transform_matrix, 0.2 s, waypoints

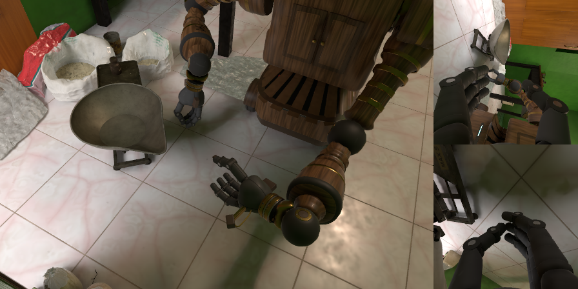R 310 -360 118, 27 -11 -96, -68 68 -27, 0, tips 0 -8 145, 23 3 146, 0 6 148, -23 3 146. L 586 -85 331, -32 -92 -22, -7 -21 98, 59, tips 0 39 145, 23 -38 146, 0 -37 147, -23 -38 146. Camera 986 84 967, -58 -26 -77, -46 89 4
right matrix: -0.683 -0.680 0.266 0.310 -0.723 0.682 -0.113 -0.360 -0.105 -0.269 -0.957 0.118; gripper: 0.000; thumb: 0.000 -0.008 0.145; index: 0.023 0.003 0.146; middle: 0.000 0.006 0.148; ring: -0.023 0.003 0.146
left matrix: 0.947 -0.065 -0.316 0.586 -0.322 -0.211 -0.923 -0.085 -0.006 0.975 -0.221 0.331; gripper: 0.059; thumb: 0.000 0.039 0.145; index: 0.023 -0.038 0.146; middle: 0.000 -0.037 0.147; ring: -0.023 -0.038 0.146

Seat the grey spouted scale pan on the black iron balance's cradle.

right matrix: -0.617 -0.633 0.468 0.345 -0.774 0.596 -0.215 -0.388 -0.143 -0.494 -0.858 0.096; thumb: 0.000 -0.005 0.144; middle: 0.000 0.001 0.145
left matrix: 0.948 -0.061 -0.312 0.586 -0.317 -0.208 -0.925 -0.086 -0.009 0.976 -0.217 0.330; gripper: 0.060; middle: 0.000 -0.039 0.146
